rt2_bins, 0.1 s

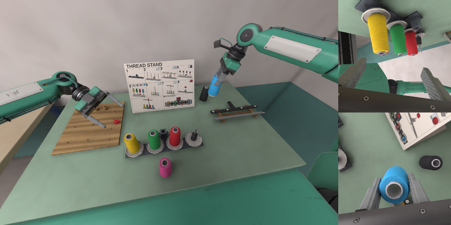R 597 -334 1000, 9 27 -96, 95 -30 1, 46. L 481 174 958, -47 -72 -51, 68 -66 31, 100. Base. Camera 133 -13 1318, 66 -11 -74, -16 -99 0

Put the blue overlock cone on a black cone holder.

0 113 139 131 128 128 143 172 128 128 128 128 128 128 24 128 128 128
